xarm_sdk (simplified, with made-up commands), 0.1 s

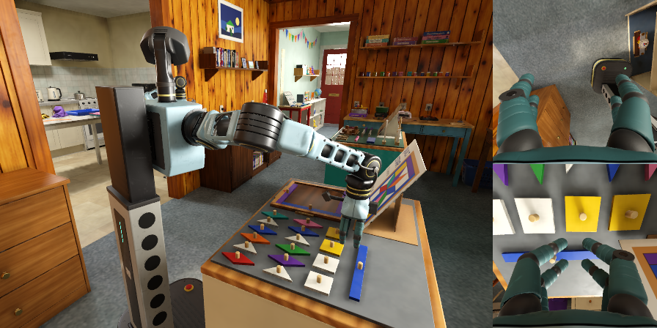R 266 -616 71, 1 1 -100, 95 31 1, 20, tips 19 -18 131, 19 19 131, -19 18 131, -19 -18 131. L 355 449 260, 0 0 -100, 0 -100 0, 112, tips 19 66 131, 19 -66 131, -19 -66 131, -19 66 131. Base. Camera -389 -890 504, 64 70 -31, 74 -68 0
right.set_servo_cartesian([265.6, -615.9, 71.4, 179.3, -0.6, 108.1])
right.set_gripper_position(155)
right.move_thumb(18.6, -18.0, 130.8)
right.move_index(18.6, 18.6, 130.8)
right.move_middle(-18.6, 17.9, 131.0)
right.move_ring(-18.6, -18.4, 131.1)
left.set_servo_cartesian([354.9, 449.2, 260.5, 180.0, 0.1, 0.0])
left.set_gripper_position(850)
left.move_thumb(18.6, 66.1, 131.1)
left.move_index(18.6, -66.1, 131.0)
left.move_middle(-18.6, -66.1, 131.0)
left.move_ring(-18.6, 66.1, 131.0)
base.move(0.0, 0.0, 0.0)

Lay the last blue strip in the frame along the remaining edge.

right.set_servo_cartesian([247.1, -663.8, 69.8, 179.6, -0.2, 108.1])
right.set_gripper_position(157)
right.move_thumb(18.6, -18.1, 130.8)
right.move_index(18.6, 18.9, 130.8)
right.move_middle(-18.6, 17.5, 130.9)
right.move_ring(-18.6, -17.6, 131.0)
left.set_servo_cartesian([355.0, 449.0, 260.6, 180.0, 0.1, 0.0])
